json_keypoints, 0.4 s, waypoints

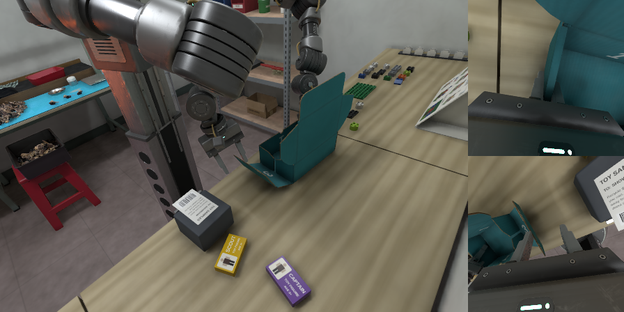R 324 -121 135, 26 10 -96, -58 -78 -23, 54. L 485 230 29, 36 -14 -92, -36 -93 0, 10. Base. Camera 633 -569 596, -44 65 -62, 87 48 -12
{"right": {"points": [293.5, -132.6, 250.3, 345.5, -91.7, 143.6, 302.8, -149.8, 126.3]}, "left": {"points": [442.4, 246.8, 139.6, 480.1, 216.5, 28.8, 490.8, 244.0, 28.9]}, "base": [0.0, 0.0, 0.000]}

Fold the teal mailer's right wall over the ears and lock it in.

{"right": {"points": [300.5, -115.7, 208.0, 353.2, -49.3, 115.3, 328.3, -112.4, 85.5]}, "left": {"points": [442.3, 247.4, 133.3, 482.3, 216.5, 23.5, 492.8, 243.5, 23.6]}}
